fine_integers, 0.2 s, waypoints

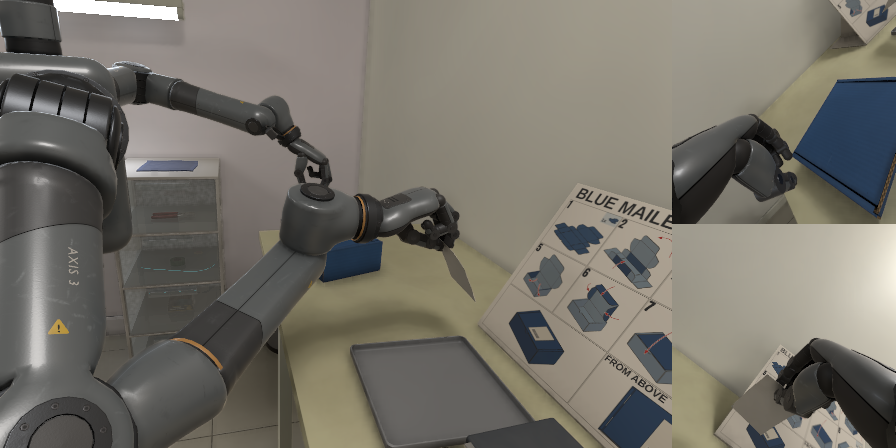R 529 -307 189, 70 -14 -69, 68 -14 72, 0, tips 17 41 122, 24 54 124, 6 51 124, -13 42 57. L 599 215 139, 1 0 -100, -87 49 -1, 17, tips 17 -30 123, 25 -63 124, 6 -63 125, -13 -40 67. Base. Camera 74 -711 407, 52 79 -32, 84 -53 4
52857,-30661,18936,18900,15433,6552,0,1741,4064,12234,2410,5386,12421,560,5141,12432,-1348,4207,5674,59900,21511,13925,-15905,27025,-104,1682,1669,-2995,12328,2500,-6337,12442,560,-6318,12455,-1308,-4000,6682,0,0,0

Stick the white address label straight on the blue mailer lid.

54665,-25610,19022,18785,15615,6628,0,1902,5083,11884,2407,4732,12178,560,4486,12030,-1325,4131,5715,59885,21523,13872,-15908,27040,-115,1681,1701,-3003,12293,2467,-6361,12446,560,-6357,12406,-1307,-3979,6719,-1,0,-5
